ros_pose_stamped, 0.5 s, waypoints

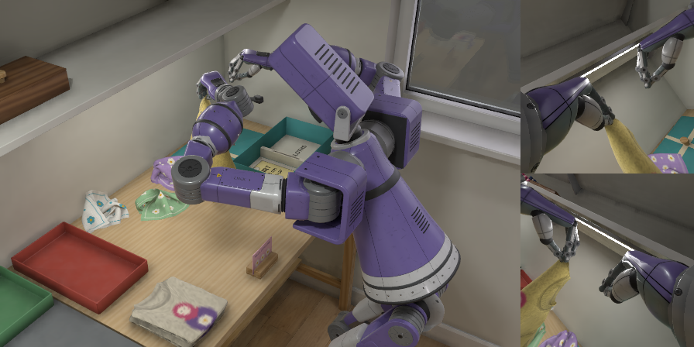R 583 -207 427, 60 32 -73, 65 34 68, 0, tips 13 49 121, 23 48 125, 3 51 126, -13 51 122. L 584 -76 426, 61 -31 -73, -65 33 -68, 0, tips 13 -41 124, 21 -45 124, 5 -52 126, -13 -47 122. Base. Camera -459 1295 1281, 44 -70 -55, -85 -53 0
right_pose: {position: {x: 0.5833, y: -0.2065, z: 0.4266}, orientation: {x: 0.480, y: 0.797, z: 0.315, w: 0.186}}
right_gripper: {position: 0.0000}
right_thumb: {thumb_x: 0.0128, thumb_y: 0.0486, thumb_z: 0.1207}
right_index: {index_x: 0.0227, index_y: 0.0482, index_z: 0.1249}
right_middle: {middle_x: 0.0029, middle_y: 0.0515, middle_z: 0.1260}
right_ring: {ring_x: -0.0126, ring_y: 0.0511, ring_z: 0.1220}
left_pose: {position: {x: 0.5841, y: -0.0761, z: 0.4263}, orientation: {x: -0.484, y: 0.794, z: -0.313, w: 0.193}}
left_gripper: {position: 0.0000}
left_thumb: {thumb_x: 0.0129, thumb_y: -0.0411, thumb_z: 0.1237}
left_index: {index_x: 0.0209, index_y: -0.0453, index_z: 0.1239}
left_middle: {middle_x: 0.0048, middle_y: -0.0525, middle_z: 0.1259}
left_ring: {ring_x: -0.0130, ring_y: -0.0466, ring_z: 0.1218}
base: {forward: 0.0000, left: 0.0000, turn_left: 0.000}

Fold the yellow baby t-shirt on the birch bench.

right_thumb: {thumb_x: 0.0128, thumb_y: 0.0441, thumb_z: 0.1222}
right_index: {index_x: 0.0237, index_y: 0.0496, index_z: 0.1256}
right_middle: {middle_x: 0.0032, middle_y: 0.0503, middle_z: 0.1255}
right_ring: {ring_x: -0.0126, ring_y: 0.0512, ring_z: 0.1220}
left_pose: {position: {x: 0.5841, y: -0.0760, z: 0.4263}, orientation: {x: -0.484, y: 0.794, z: -0.313, w: 0.193}}
left_thumb: {thumb_x: 0.0189, thumb_y: -0.0720, thumb_z: 0.1077}
left_index: {index_x: 0.0189, index_y: -0.0284, index_z: 0.1149}
left_middle: {middle_x: 0.0050, middle_y: -0.0409, middle_z: 0.1200}
base: {forward: 0.0001, left: 0.0000, turn_left: 0.000}
